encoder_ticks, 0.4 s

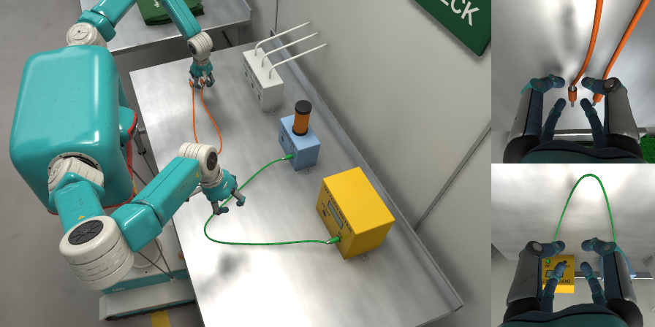R joints 132 91 -122 132 99 -63 5, 386 -315 223, 29 4 -96, 56 81 20, 38, tips 0 -25 123, 26 0 123, 0 26 123, -26 0 123. L joints 99 71 -123 115 -92 60 -70, 392 374 24, -3 19 -98, -63 -76 -13, 38, tips 0 26 123, 25 0 123, 0 -25 123, -25 0 123. Torso joints 460. Base. Camera 327 -851 1107, 11 58 -80, 98 -20 -1
3552,3081,654,3551,3175,1330,2104,38,0,-25,123,26,0,123,0,26,123,-26,0,123,3172,2855,651,3354,997,2727,1253,38,0,26,123,25,0,123,0,-25,123,-25,0,123,460,0,0,2048

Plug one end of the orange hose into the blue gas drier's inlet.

3552,3081,654,3551,3175,1330,2105,38,0,-25,123,26,0,123,0,26,123,-26,0,123,3159,2848,650,3348,986,2717,1259,23,0,17,123,17,0,123,0,-17,123,-17,0,123,460,0,0,2048
